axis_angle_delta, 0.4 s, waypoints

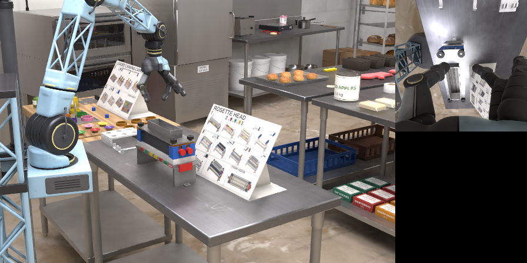R 506 405 295, 0 1 -100, 98 19 0, 52, tips 0 -39 176, 30 116 164, 0 37 178, -30 116 163. Base. Camera 19 -1886 841, 27 92 -29, 96 -28 0

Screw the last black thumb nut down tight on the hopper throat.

position: 0.1 0.1 3.3; rotation: -0.60 0.79 0.13 0.3; gripper: 6.0; thumb: 0.0 -0.4 0.0; index: 0.0 0.8 -0.7; middle: 0.0 0.3 0.0; ring: 0.0 0.8 -0.6
base: 0.0 0.0 0.0
